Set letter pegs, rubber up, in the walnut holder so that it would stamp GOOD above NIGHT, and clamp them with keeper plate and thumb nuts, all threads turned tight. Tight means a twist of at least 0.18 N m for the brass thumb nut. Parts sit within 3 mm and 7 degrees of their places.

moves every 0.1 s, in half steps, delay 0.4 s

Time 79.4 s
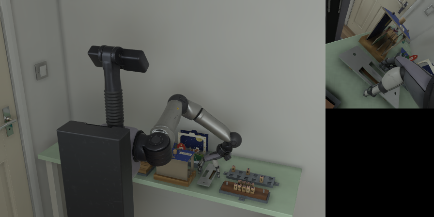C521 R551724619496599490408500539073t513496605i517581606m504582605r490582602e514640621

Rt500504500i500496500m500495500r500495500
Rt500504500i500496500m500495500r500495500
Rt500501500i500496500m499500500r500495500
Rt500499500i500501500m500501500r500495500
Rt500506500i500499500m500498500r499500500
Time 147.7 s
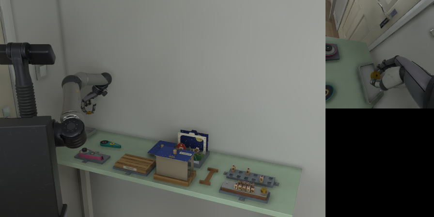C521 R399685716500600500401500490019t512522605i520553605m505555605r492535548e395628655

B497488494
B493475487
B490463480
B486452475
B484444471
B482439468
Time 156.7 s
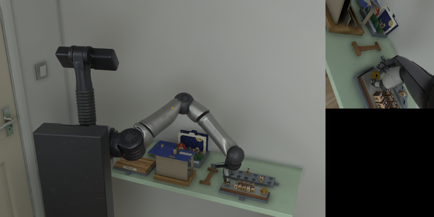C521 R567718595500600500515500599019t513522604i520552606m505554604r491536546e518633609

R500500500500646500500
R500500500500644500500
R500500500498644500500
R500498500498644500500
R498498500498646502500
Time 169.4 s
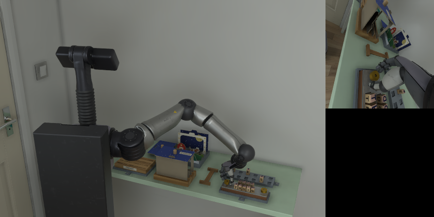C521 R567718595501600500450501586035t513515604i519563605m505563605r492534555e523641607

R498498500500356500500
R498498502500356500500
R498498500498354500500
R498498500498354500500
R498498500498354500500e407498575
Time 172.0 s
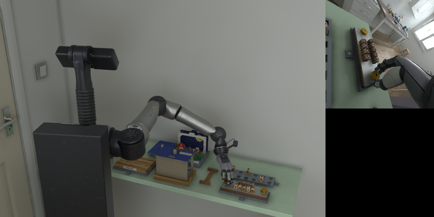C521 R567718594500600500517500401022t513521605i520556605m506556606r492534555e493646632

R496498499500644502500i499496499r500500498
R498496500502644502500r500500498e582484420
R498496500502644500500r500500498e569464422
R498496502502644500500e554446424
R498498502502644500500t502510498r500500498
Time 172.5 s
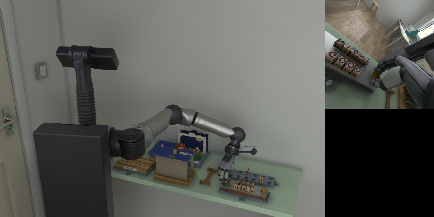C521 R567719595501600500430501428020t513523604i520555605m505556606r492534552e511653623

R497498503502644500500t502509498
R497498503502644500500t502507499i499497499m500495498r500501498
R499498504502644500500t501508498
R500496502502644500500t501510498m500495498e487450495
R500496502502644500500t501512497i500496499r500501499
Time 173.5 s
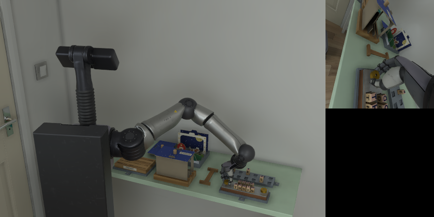C521 R567719595501600500467500595019t513522605i520555605m505554605r492535548e523638606

R500498500500644500500
R500498500500644500500
R498498502500644500500
R498498502500644500500
R500498502498644500500
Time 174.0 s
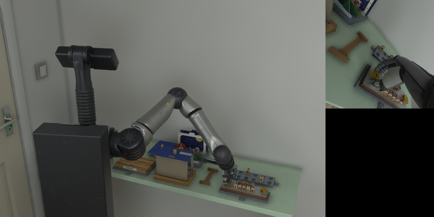C521 R567719594500600500564500577019t513522605i520554605m505553605r492536547e512629613

R500498502498644500500
R500498502498642500500
R500498502498642500500
R498498502500644500500
R498498502500644502500e557534484
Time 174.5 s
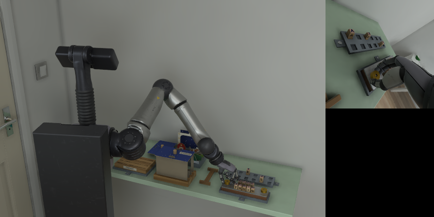C521 R567719594500600501599501485019t512522604i520554605m505554605r492536546e498621618

R498498502500636502500
R498498502500598502500
hold
hold
R500498500500504500500t503510497i499497499m501496499
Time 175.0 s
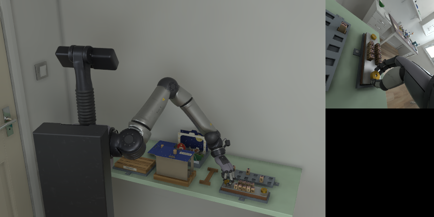C521 R567719594501600501539500408019t511522604i520554605m505553605r492536546e505620612

R500498500t503508498i499497499m501497499
hold
Rt501504499i500498499m500498499
R500498500500498500500t499500500i500499500m499500500
R500498500500472500500t500499500i500501500m499501500
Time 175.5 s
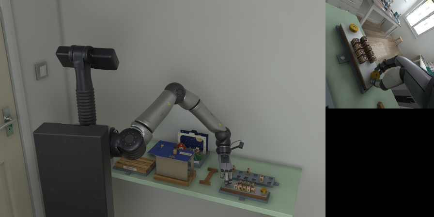C521 R567719594501600500497500400019t512523604i520555605m505554605r492536546e510624611

R500498500500428500500t500498500i500503500m500503500e471472502
R500498500500388500500t501497500i500504500m500504500
R498496500500366500500t500494500i500506500m500507500r500499502
R498496500498358500500t500495500m500506500r500499504
R498498502498354500500t500497500r500499504
R495500503500354500500r500499505
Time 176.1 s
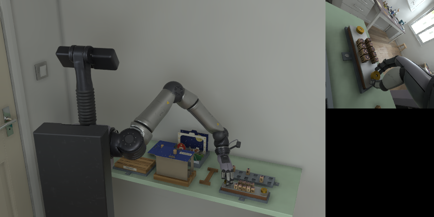C521 R567719594500600500519500402024t512520604i520557605m505557605r492536546e509623611

R497500503502354500500r500499504e478548552
R499502504502354502500i500501500m501506501r500499504
R498500502500356502500
R496496501500356500500
R496496499502356498500m500499500r500500501
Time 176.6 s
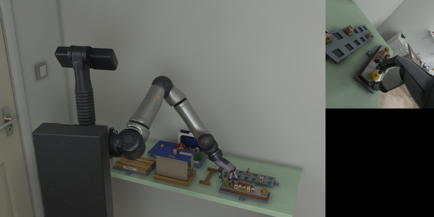C521 R567718594501600499589499454032t512515604i520562605m504558604r492535551e498618615

R498498500502354498500m500499500
R500498498502354498500
R500498498502354500500
R500498498502354500500
R498498498500356500500
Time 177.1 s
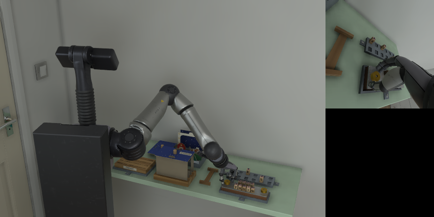C521 R567719595500600499580501560035t512515604i520563605m505563605r492534555e505628618

R498498498500356500500
R497498497500356500500
R497498497500356500500
R496498499500356500500
R498498500500356500500e510534502
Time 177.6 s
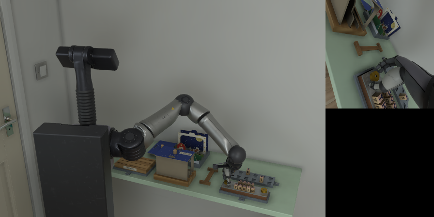C521 R567719595500600500499500600035t512515604i520563605m505563605r492534556e520636609

R498498500500356500500
R498498500500356500500e486516526
R498498500500356500500
R498498500498356500500e451514561
R498498500498356500500
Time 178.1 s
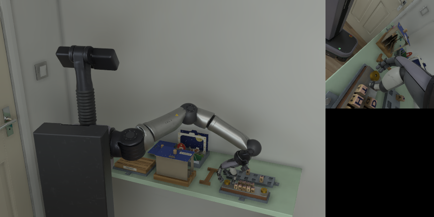C521 R567719595501600500409501541035t512515604i520563605m505563605r492534556e524645607

R498498500498356500500
R498498500498354500500e406502577
R498498498498354500500e392506576
R498498498498354500500
R498496498498354500500e396492552
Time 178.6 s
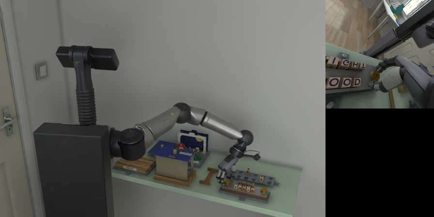C521 R567719595501600500417501444035t512515604i520563605m505563605r492534556e517648616

R498494498498380500500
R497494495498424498500
R497496497498464498500
R498498498
hold
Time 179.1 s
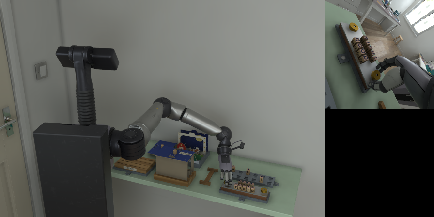C521 R567719595500600501496501400035t512515604i520563605m505563605r492534556e497647630

hold
R498498500500502500500t500504500i500497500m500496500
R498498500500504500500t500505500i500496500m500495500
R498498500500506500500t500505500i500496500m500495500
R498498500500506500500t500504500i500496500m500495500
R498498500500508500500t500504500i500496500m500495500
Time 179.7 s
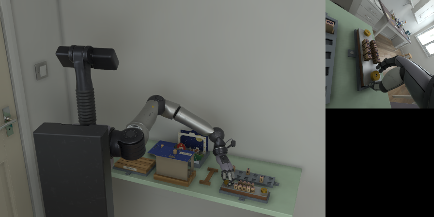C521 R567719594501600500529500404035t512515604i520563605m505563605r492534556e491645632

R498498500500518500500t500504500i500496500m500495500
R498498500502554500500t500499500i500496501m500499500
R498500500502594500500t500501499i500501500m500499499
R498500500500626500500t501506499i500500499m500496499r500500499
R498498500500640500500t501510498i499497499m500495498r500500498
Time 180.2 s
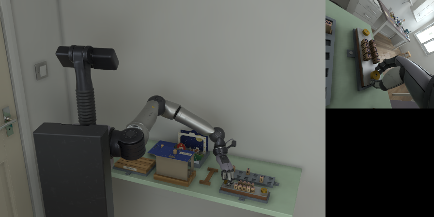C521 R567719594500600500526500403023t512521605i520557605m505556605r492534556e491646632

R498496500500644500500t502512498i499495499m500493498r500500497
R498496500500644500500
R498498500500644502500t502511497i499494498m500493497r500500498
R498496500502644502500r500500498e584486421
R498496500502644500500i499495499r500500498e574462419
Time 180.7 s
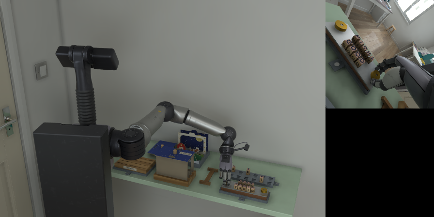C521 R567719595501600500465501406020t512523604i520556605m505555606r492534555e502652628

R498496500502644500500e557446423
R498498502502644500500r500500498
R498498502502644500500
R498498502502646500500
R498496502502646500500m499493498r500501498
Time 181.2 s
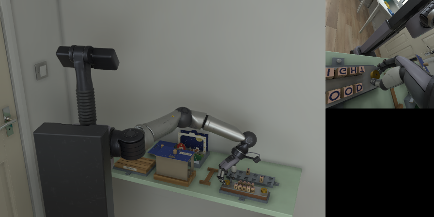C521 R567719595501600499402501481019t512523604i520556605m506555605r492534551e520652614

R498496502502644500500
R498496502502644500500
R500498502502644500500
R500498502502644500500t501512497i500496499m500495498r500501499
R500498500500644500500e448452531
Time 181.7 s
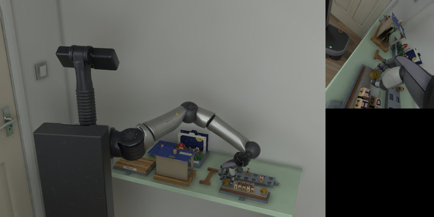C521 R567719595501600500433501574019t512523604i520556605m506554605r492534549e524642606

R500496500500644500500
R500498502500644500500
R498498502500642500500
R498498502500642500500
R498498500500644500500
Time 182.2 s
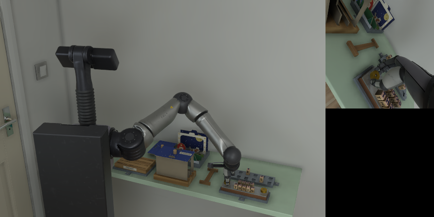C521 R567719595500600500528500596019t512522604i520555605m505553605r492536547e517633610

R500498502500644500500
R500498502500644500500
R500496502500644500500
R500496502498644500500
R500496502498644500500e539492466
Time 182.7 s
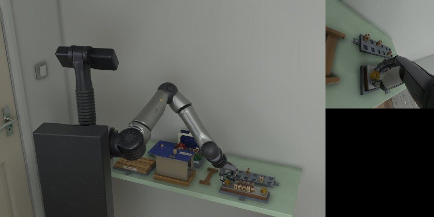C521 R567719594500600500596500526019t511522604i520555605m505554605r492536547e502626619

R498498502500644502500
R497498503500642502500t504513497i500498500
R497498503500636502500e561544485
R497498503500598502500
hold
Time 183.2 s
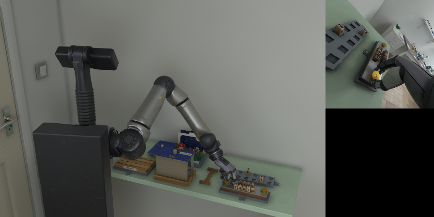C521 R567719594501600501572500431019t510522604i520554605m505553605r492536547e501618613

Ri499496499m499494498
hold
hold
Rt502510498i499497499m500495498
Rt502508498
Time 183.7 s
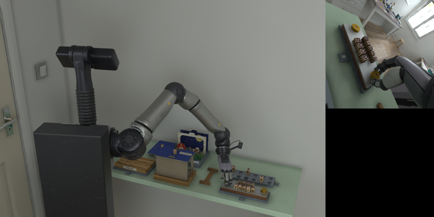C521 R567719594500600500501500400019t512523604i521555606m505554605r492536547e510624611

Rt502506498i500498499m500497498
Rt501502500i500499500m500499500
R500498500500490500500t500499500i500501500m500501500
R500498500500452498500t500498500i500502500m500502500
R500498500500408498500t500497500i500503500m500503500
R500496500500376500500t500496500i500504500m500504500
R498496500498362500500t500495500i500506500m500508500r500499504
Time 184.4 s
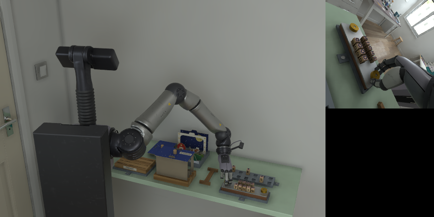C521 R567719594500600500497500400020t512522604i520556605m505555605r492536547e511624610

R498496502498358500500m500506500r500498505
R498498502500358500500m501503500r500498506
R497500503500358500500m501502500r500499505e468532548
R500502502500356500500
R498502502500356502500i500499500m501506501r500500502
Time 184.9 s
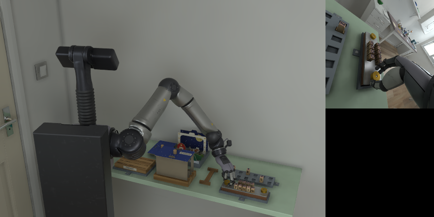C521 R567719594500600500554500416030t512518605i520561606m505560606r492536548e503619612

R495498503502356500500m500502500
R496496501502358500500
R498496498502364498500m500499500
R500498498502402498500
hold
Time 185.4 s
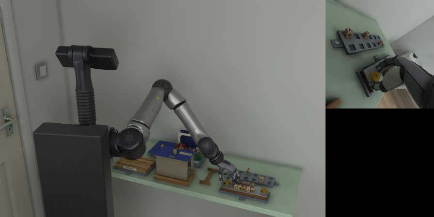C521 R568719594500600499600500501035t512516605i520564605m505563605r492534555e498625621

R498498500
hold
R498498500500498500500
R500498498
hold
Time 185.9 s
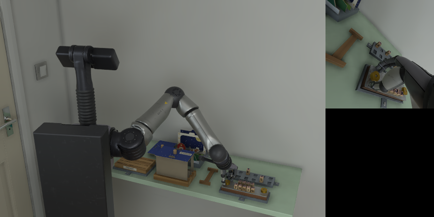C521 R567719595500600500568500574035t512515605i520563605m505563605r492534555e510630615

hold
R498498500500502500500t501505500i500494500m500495500
R498498498
R498498498500504500500t500505500i500494500m500495500
R500498498500506500500t500504500i500494500m500495500
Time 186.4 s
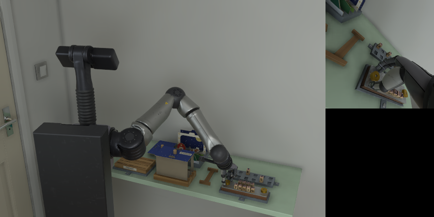C521 R567719595500600500566500575035t512515605i520563605m505563605r492534555e511630615

R500498498500510500500t500504500i500494500m500495500
R498498500500518500500t500499500i500498500m500494500
R498500500500548500500m500494500e470496522
R498500498500582500500t500506499i499495499m500498499
R497500497500608500500t501514497i499493498m500497498r500500498
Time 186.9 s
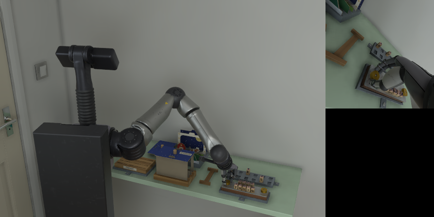C521 R567719594500600500567500574023t513520605i520556606m505557605r492534555e511630615

R494498499500618500500t502518495i498491497m500496497
R494498499500622500500t503515496i498492498r500500497
R496498499500616500500t503516495i498491497m499494497
R496496499498584498500t504517495i498490497m499493497r500500498
R496496499498546498500t504519494i498488496m499492497r500500498
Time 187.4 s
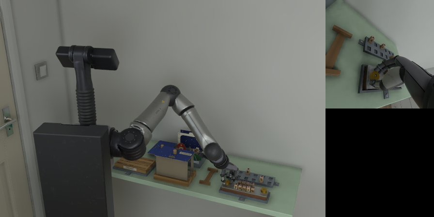C521 R567719594500600500590500544020t512521605i521553606m505553605r492534555e505629619

R498496500r500500498
Rr500500498
Rr500500498
hold
R498498500500516500500
